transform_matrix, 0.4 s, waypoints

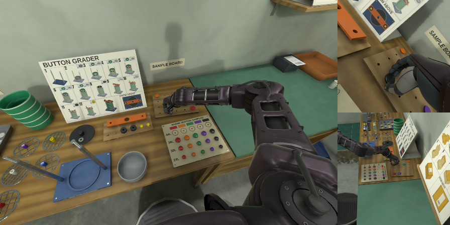R 560 -186 24, 0 0 -100, 98 18 0, 25, tips 13 20 104, 20 58 106, 6 58 105, -9 34 55, -18 33 50. Base. Head -20 51. Camera 122 -28 582, 59 -21 -78, -34 -94 0
matrix: -0.176 0.984 0.002 0.560 0.984 0.176 -0.001 -0.186 -0.001 0.001 -1.000 0.024; gripper: 0.025; thumb: 0.013 0.020 0.104; index: 0.020 0.058 0.106; middle: 0.006 0.058 0.105; ring: -0.009 0.034 0.055; little: -0.018 0.033 0.050
base: 0.000 0.000 0.000
head: -0.350 0.889

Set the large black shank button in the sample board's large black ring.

matrix: -0.175 0.985 -0.001 0.560 0.985 0.175 -0.002 -0.187 -0.002 -0.002 -1.000 0.022; gripper: 0.009; thumb: 0.013 0.028 0.103; index: 0.019 0.053 0.105; middle: 0.005 0.054 0.105; ring: -0.009 0.034 0.053; little: -0.018 0.033 0.048
head: -0.348 0.889
